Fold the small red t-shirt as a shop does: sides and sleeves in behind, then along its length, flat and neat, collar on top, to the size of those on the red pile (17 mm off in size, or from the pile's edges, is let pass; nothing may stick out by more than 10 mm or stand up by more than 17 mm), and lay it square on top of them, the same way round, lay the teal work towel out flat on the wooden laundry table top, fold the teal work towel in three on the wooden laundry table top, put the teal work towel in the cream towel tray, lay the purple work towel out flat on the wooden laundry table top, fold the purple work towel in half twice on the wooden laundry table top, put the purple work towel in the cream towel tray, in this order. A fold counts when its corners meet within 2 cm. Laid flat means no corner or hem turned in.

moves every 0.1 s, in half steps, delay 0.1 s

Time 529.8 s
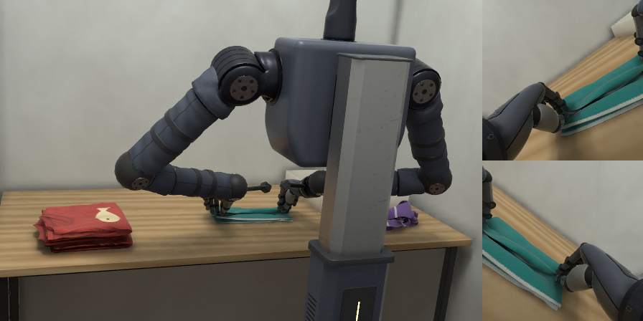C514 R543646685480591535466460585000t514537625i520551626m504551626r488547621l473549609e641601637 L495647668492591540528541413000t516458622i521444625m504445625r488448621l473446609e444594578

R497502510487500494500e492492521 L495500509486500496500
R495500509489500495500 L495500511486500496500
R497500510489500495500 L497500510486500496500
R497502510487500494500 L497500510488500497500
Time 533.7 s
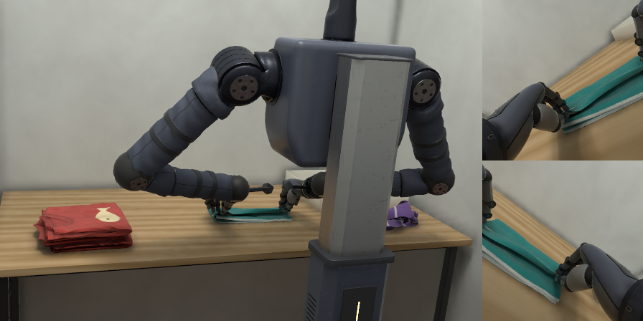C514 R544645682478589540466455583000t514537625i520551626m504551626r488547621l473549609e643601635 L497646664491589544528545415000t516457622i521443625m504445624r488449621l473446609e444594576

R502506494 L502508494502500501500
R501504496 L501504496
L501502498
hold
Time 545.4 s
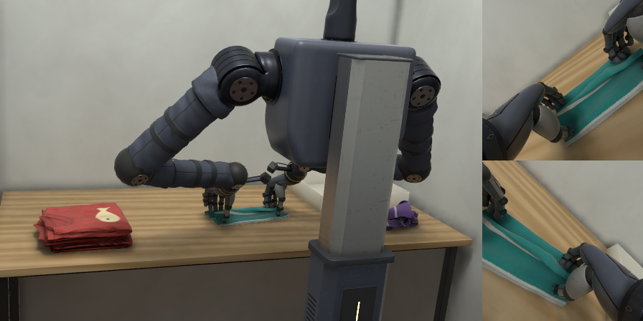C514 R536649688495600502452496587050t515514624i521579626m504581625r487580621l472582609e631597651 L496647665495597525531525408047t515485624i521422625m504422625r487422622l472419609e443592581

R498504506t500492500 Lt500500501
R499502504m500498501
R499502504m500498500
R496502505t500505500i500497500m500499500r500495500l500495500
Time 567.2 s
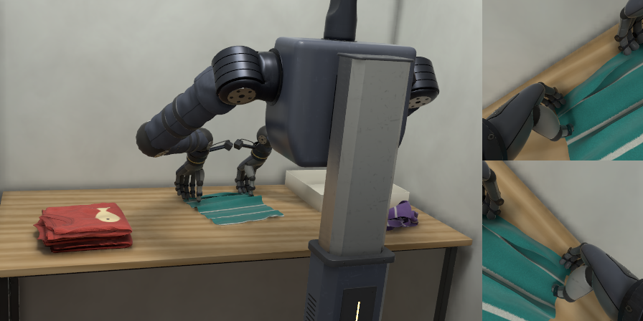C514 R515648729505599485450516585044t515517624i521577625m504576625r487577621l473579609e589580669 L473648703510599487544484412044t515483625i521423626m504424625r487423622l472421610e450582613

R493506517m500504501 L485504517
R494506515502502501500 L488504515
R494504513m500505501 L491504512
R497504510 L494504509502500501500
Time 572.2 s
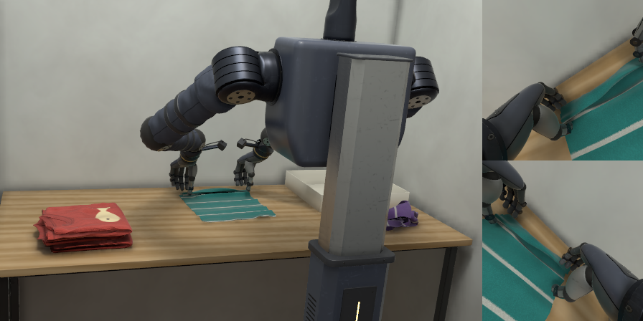C514 R513643729496600499448498585045t515517624i521577625m503577625r487577621l473579609e597582669 L466648717503600502536501407037t515479624i521427625m504428625r487427622l473424610e452580618

L500512500
L500506500
L500504500
hold
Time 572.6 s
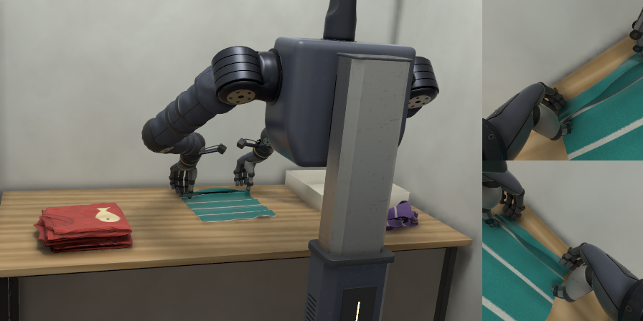C514 R513643729496600499448498585045t515517624i521577625m503577625r487577621l473579609e597582669 L466650717503600502537501407037t515479624i521427625m504428625r487427622l473424610e453580618

L500502500
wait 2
Lt500504500i500496500m500495500r500496500l500496500
L499500502t501514500i500488500m501485500r500487500l500488500
Lt501526499i500480500m501474499r500480500l500482497
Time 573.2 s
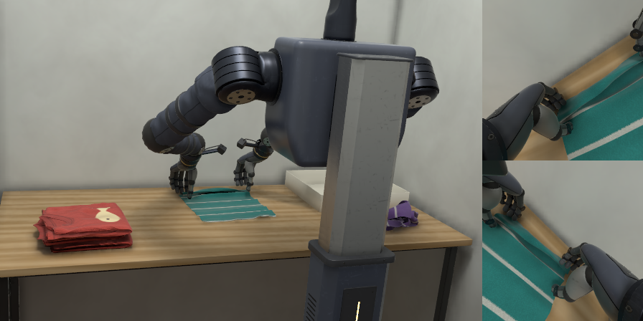C514 R513643729496600499448498585045t515517624i521577625m503577625r487577621l473579609e597582669 L465650717503600502537501407046t515483624i521422626m504422625r487422622l473418610e453580618

L499502502t501535497i500476500m501466497r500477500l499480494
L499502502t501531493i500485500m500469495r500483500
L499500502i500492499m500490499r500490499l500492496
L499498504t500501500i500496499m499505502
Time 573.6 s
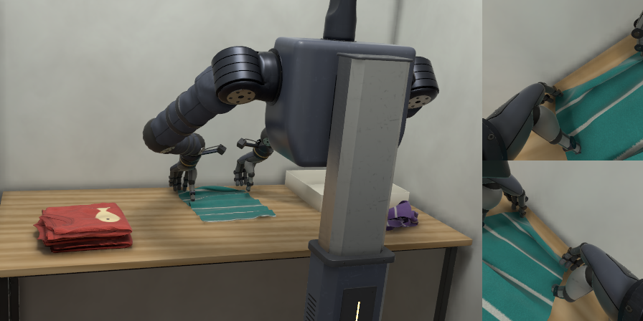C514 R513643729496600499448498585045t515517624i521577625m503577625r487577621l473579609e597582669 L465650718503600502537501407096t516521619i521400626m505386622r487398622l472399604e454580618

Lt499491504i500496499m499510503r500498500
Lt499489505i500499500
L499500502
hold
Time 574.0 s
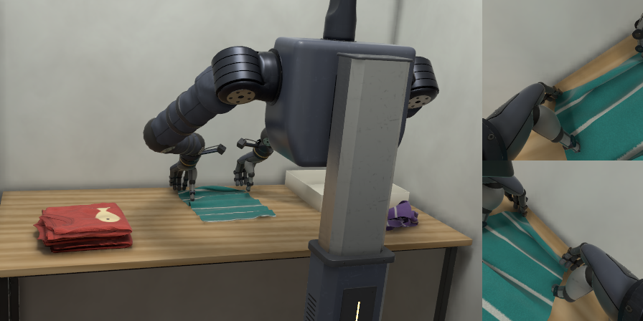C514 R513643729496600499448498585045t515517624i521577625m503577625r487577621l473579609e597582669 L465650718503600502537501407096t515511623i521396625m504396625r487396622l473400605e454580619

L499500502i500501500m500502500r500503500l499499500
L498500501t500493502i500504501m500504501r500507500l499502501
Lt500491502i500505501m500504500r500507500
L499500502t500493502r500505500l500503502
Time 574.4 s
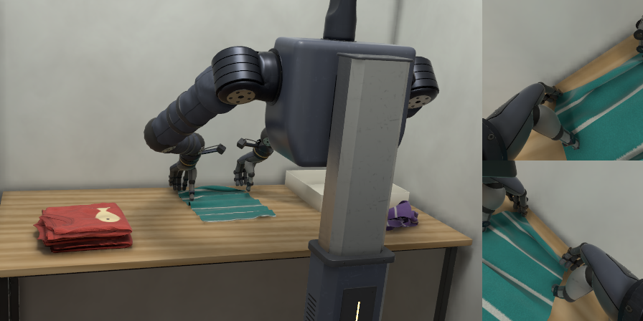C514 R513643729496600499448498585045t515517624i521577625m503577625r487577621l473579609e597582669 L465650719503600503537501407094t515508624i521399626m504399625r487401622l472402605e454580619

Lt500497501i500501500m500502500r500503500
L499502504r500502500l500502501
Lt500501500
L499502502500500500500
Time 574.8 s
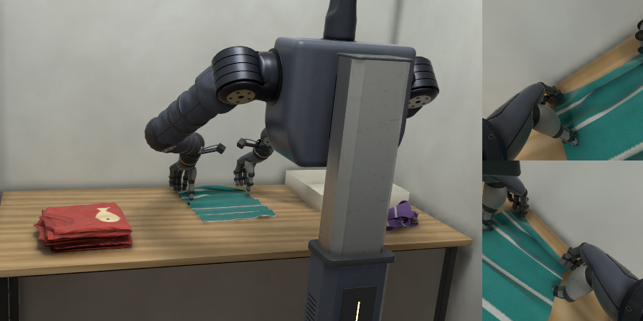C514 R513643729496600499448498585045t515517624i521577625m503577625r487577621l473579609e597582669 L465650719503600502537501407089t515505625i521402626m504401625r487405622l472405607e455580619

L499502502t500501500
hold
L499500502i500499500
hold
hold
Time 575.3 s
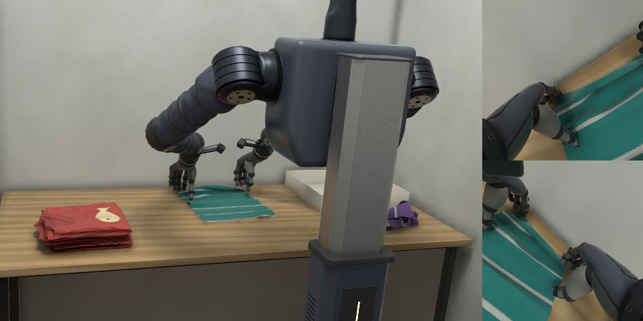C514 R513643729496600499448498585045t515517624i521577625m503577625r487577621l473579609e597582669 L465650720503600502537501407091t515507625i521400626m504401625r487405622l472404607e455580620

hold
L500496500
L500488500e491490502
L500480500
L501478498t500503499i500496499m500495500r500492500l500493496
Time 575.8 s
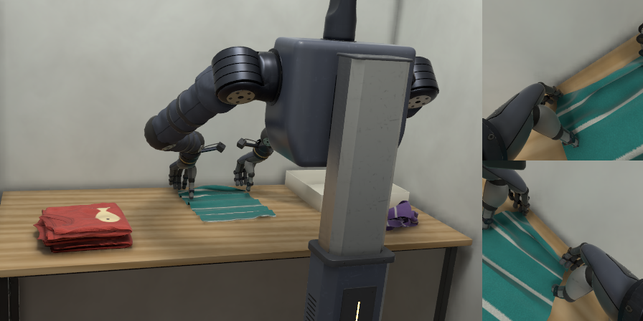C514 R513643729496600499448498585045t515517624i521577625m503577625r487577621l473579609e597583669 L465648720503600502537501407091t515506625i521400626m504401625r487405622l472404607e454579620

L499484498
Lr500493500l500494497
hold
hold
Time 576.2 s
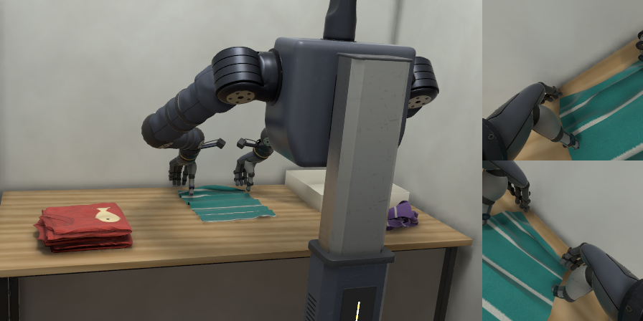C514 R513643729496600499448498585045t515517624i521577625m503577625r487577621l473579609e597583669 L464646719503600502537501407096t515509624i521397625m504397625r487397622l472400604e452578619

Rt500505500i500495500m501495500r500495500l500495500 L502500499t500490501i500510501m500508500r500508500l500509504
R500500500500502500500 L502498499t500486501i500513501m500512500r500511500
Rm500495500r500495500l500495500 L503496497t500487500i500511500m500512500r500511500l500508504
R500500500500502500500i500499500m500499500 L504492495t500491499i500508499m500512500r500511500l500508502
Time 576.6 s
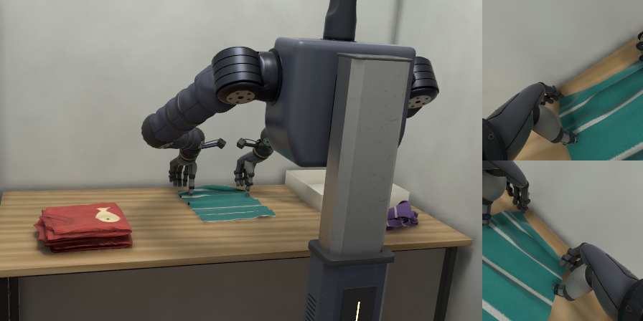C514 R513643729496600499449498586035t515521624i521572625m504572625r487572621l473574609e597583669 L465645719503600502537501407073t515496625i521409626m504408625r487407622l472407608e452578619

R500500500500502500500t500506499i500497500m500499500 L505492491500502500500t500489500i500509500m500512500r500511500l500515501
R500502500500504500500t500501500i500499500 L503492490t500487500i500511500m500512500r500511500l500512500
Rt500505499i500497500m500498500 L503494490t500488500i500511500m500512500r500512500l500507499
R498500499500502500500t500498500i500500501m500499500 L505494491t500490500i500511500m500511500r500512500l500502499
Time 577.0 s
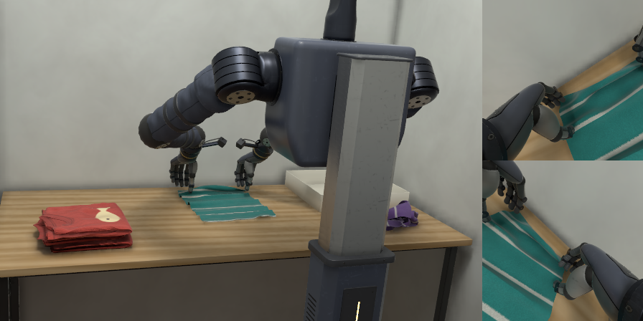C514 R513643729496600499451499587031t515524624i521570625m504571625r487571621l473573609e597583669 L466644718503600502536501407049t515484625i521420626m504421625r487419622l472422609e451578618

R498500501500504500500i500501500 L506494491502502499500t500499500i500502500m500501500r500507500l500504500
Ri500501500 L505496491t501494499i500504499m500502499r500504500l500505500
R500500500500504500500 L505498489t500501500i500502500m500501500
R500500500 L505498489t500496499i500505499m500503499
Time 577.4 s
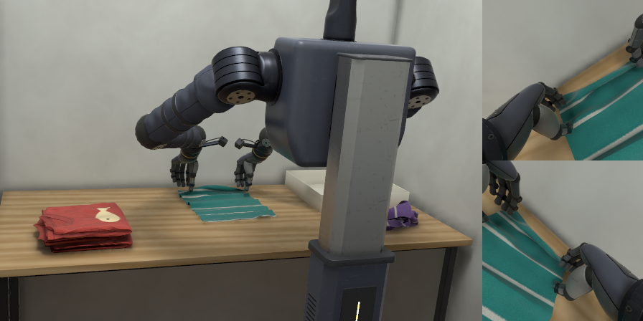C514 R513644730496600499453499588032t515523624i521570625m504570625r487571621l473573609e596583669 L467643715503600503535502406035t515477624i521428625m504427625r487429622l472427609e449578615

R500500500500502500500 L505498491500502500500t499500500i500502500m500502500
R499500502502504501500 L503498490t500496500
R499502502 L503500490t500500501
R500502500500502500500 L503502490t500497500i500502500
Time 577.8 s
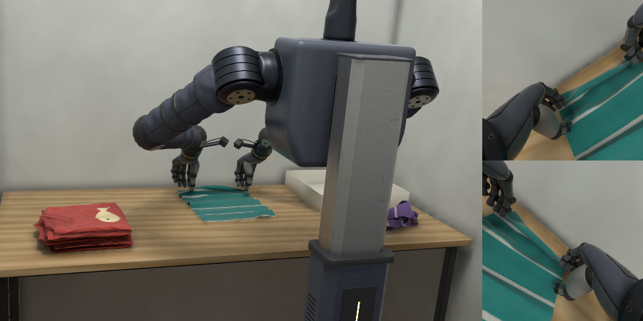C514 R513644730495600500455498589032t515523624i521570625m504570625r487571621l473573609e596583669 L468643713503600503534502406031t515475624i521430625m504429625r487429622l472427609e447578614

R500500500500504500500 L503502490t500501500i500500501
R499500502 L505504491i500499500
R499502502500502500500 L505504491t500502500i500499500
R499500502500502500500 L502506492
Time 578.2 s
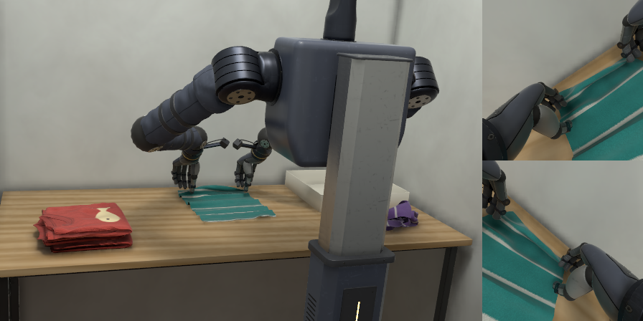C514 R513644730495600500457498590032t515523624i521570625m504570625r487571621l473573609e595583668 L468643711503600504534502406031t515476624i521430626m504429625r487429622l472427609e447579613

R500500500 L501504496
L501502498
L501500498
hold
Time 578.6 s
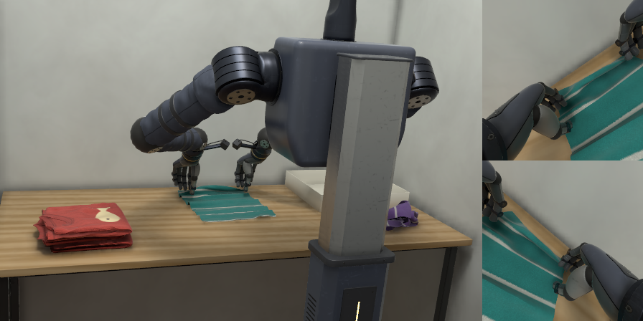C514 R512644730495600500457498590032t515523624i521570625m504570625r487571621l473573609e595583668 L468644711503600503534502406032t515477624i521430625m504429625r487429622l472427609e447579612

hold
hold
R496508499 L500508494500496500500
R494518498500498500500 L497518489500492500500
R497522497 L496522491
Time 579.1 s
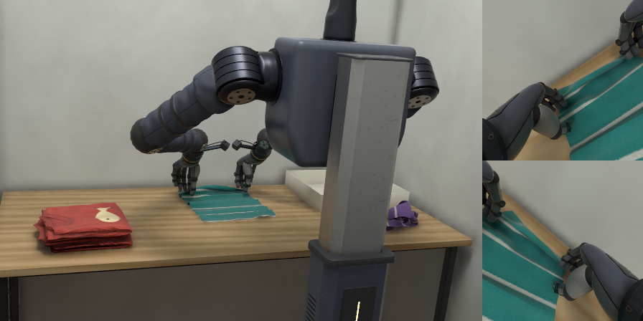C514 R512645730495600500457498590032t515523624i521570625m504570625r487571621l473573609e594583668 L468645710503600503536502407032t515477624i521430625m504429625r487429622l472427609e447580611

R498520499500498500500 L499520498
R500516500 L502516499
R502512501 L502512501
R500506500 L500508500
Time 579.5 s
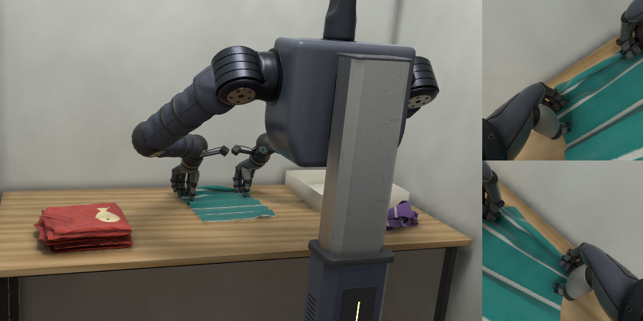C514 R512650730495600500456498590032t515523624i521570625m504570625r487571621l473573609e592585667 L468650709503600504538502407032t515477624i521430625m504429625r487429622l472427609e448582611

R498504499
Rt500500501
hold
hold
hold
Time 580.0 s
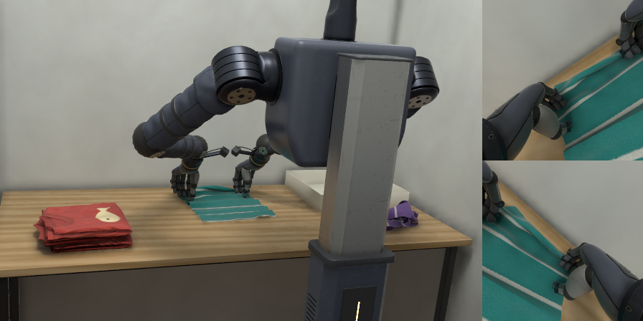C514 R512650730495600500456498590032t515523625i521570625m504570625r487571621l473573609e592584667 L468650709503600504538502407032t515476624i521430625m504429625r487429622l472427609e448582611

Rt501505500i500496500m500496500r500496500l500496500 Lt500497500i500504500m500503500r500505500l500504500
Rt500506500i500495500l500495500 Lt500496500i500505500m500504500r500506500l500505500
Ri500495500m500495500r500496500l500495500 Lt500496500i500505500m500504500r500506500l500505500
Rt500506500i500495500m500495500r500496500l500495500 Lt500496500i500505500m500504500r500506500l500505500
Rt500505500i500495500m500495500r500496500l500495500 Lt500496500i500506500m500504500r500506500l500505500
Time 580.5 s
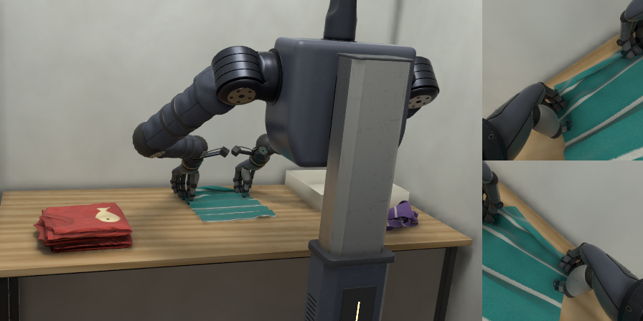C514 R512650730495600500456498590023t515528625i521566625m504566625r487567621l472568609e592585667 L468650709503600503538502407025t515473624i521434626m504433625r487435622l472432609e448582611

Rt500505500i500495500m500495500r500496500l500495500 Lt500496500i500506500m500504500r500506500l500505500
Rt500506500i500494500m500495500r500495500l500495500 Lt500496500i500506500m500504500r500506499l500505500
Rt500506500i500494500m500495500l500495500 Lt500496500i500507499m500504500r500506499l500505500
R502504501t500506500i500494500m500495500r500495500l500495500 Lt500495500i500507499m500504500r500506500l501505500
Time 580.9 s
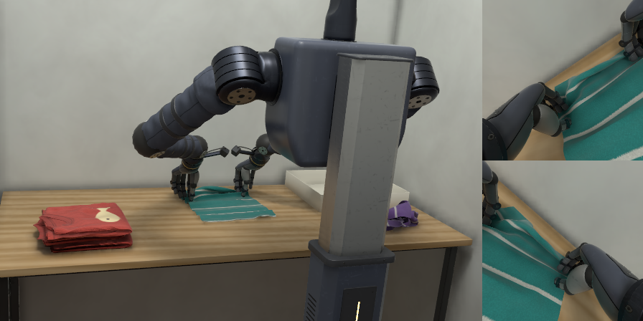C514 R511650730495600500456498590010t515534625i521559626m504559625r487561621l472561609e592585667 L468650709503600504538502407015t515469624i521441626m504438625r487443622l472439609e448582611

Rt500506500i500494500m500495500r500495500l500495500 Lt500495500i500506500m500504500r500505500l501505500
Rt500507500i500494500m500495500r500495500l500495500 Lt500495500i500505500m500504500r500505500l500505500
Rt500508499i500493499m500495500r500495500l500495500 Lt500495500i500506500m500504501r500505500l500505500
R502504501t500508499i500493498m500494500r500495500l501495500 Lt500494500i500506499m500504501r500504500l500505500
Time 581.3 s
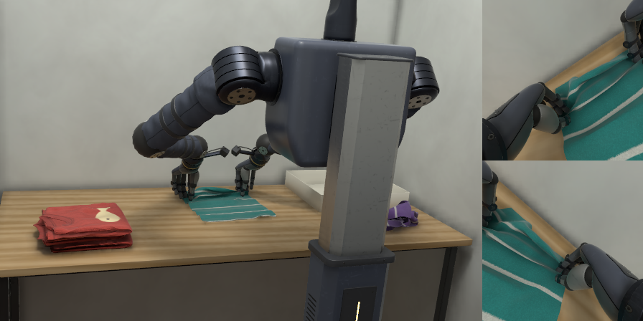C514 R511650730495600500456498590000t515539626i521554627m504554626r487555621l472555609e592585667 L468650709503600504538502407004t515465625i521447626m504444625r487450622l472445609e448582611

Rt500503498i500495498m500493499r500495500l501495500 Lt500494500i500505499m500505500l500505500
Rt500508497i499495498m500497498r500494500 Lt500492500m500506500
Rt500514496i499492498m500497498 Lt500491499m500506500
Rt501520494i499491497m500496497 Lt500494498m500502499
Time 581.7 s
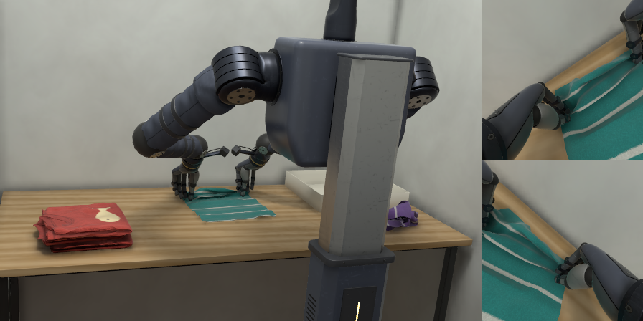C514 R511649730495600500456498590000t515536626i521550625m504552626r487548622l473549609e592585667 L468650709503600504538502407000t516461626i521451625m504448626r487453622l472451609e448582611

Rt501521493i499490496 Lt500489496i499505498m500503498
Lt501485495i499508497m501504498
Lt501483494i499509496m501505498
hold
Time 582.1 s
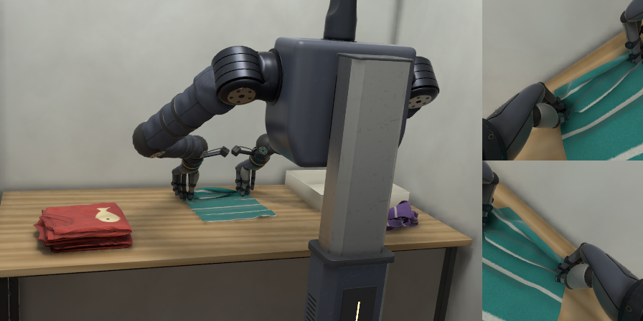C514 R511650730495600500456498590000t515538626i522552626m503553626r487547622l473549609e592585667 L468650709503600504538502407000t514459625i522452625m504451625r487453622l472451609e448582611

hold
hold
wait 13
L499498502
L499492502
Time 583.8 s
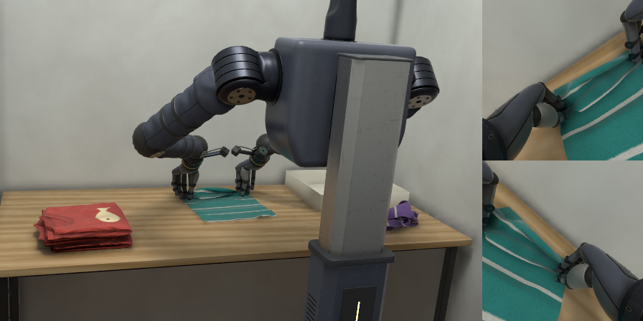C514 R511650730495600500456498590000t515538626i522552626m503553626r487547622l473549609e592585667 L468650709503600504538502407000t513457625i523452625m504452625r487453622l472451609e448582611

L499488502m500503498
L500486500
L500490500
hold
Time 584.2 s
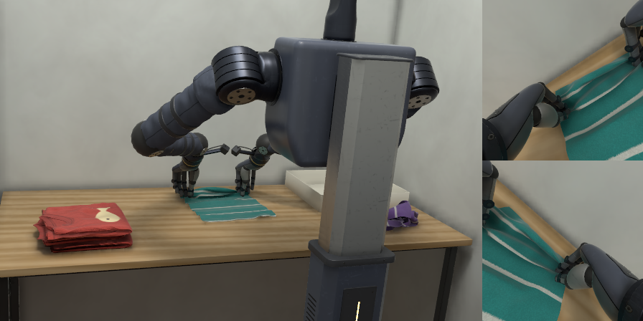C514 R511650730495600500456498590000t515538626i522552626m503553626r487547622l473549609e592585667 L468647709503600504538502407000t514456624i523452625m504451625r487453622l472451609e447582610

hold
hold
L500496500t503490497i498506498m500501499r500498500l500498500
L500492500t502503499i499496500m500491500r499488501l498491501e493490502
L499492502t501518501i499483501m500485501r500479501l499479501
